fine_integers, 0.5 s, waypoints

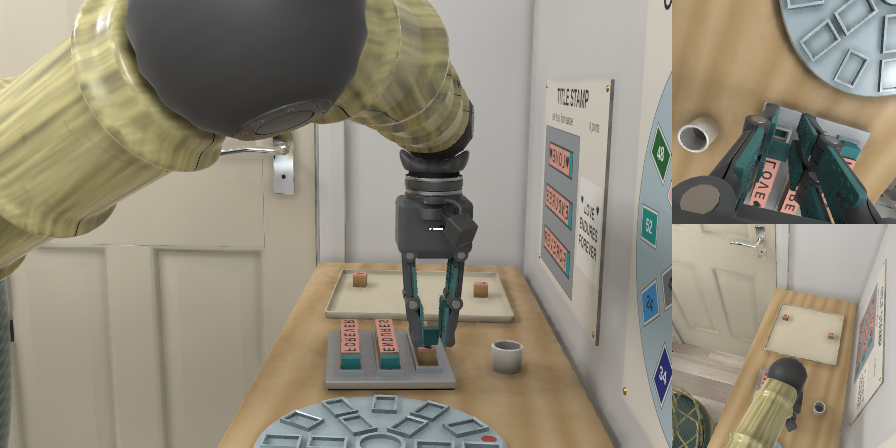R 624 -313 875, 0 0 -100, -89 46 0, 21. Camera 147 -1005 1150, 45 87 -18, 89 -46 -1
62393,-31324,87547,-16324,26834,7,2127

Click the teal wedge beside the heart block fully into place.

62432,-31187,85023,-16361,26893,-113,1143
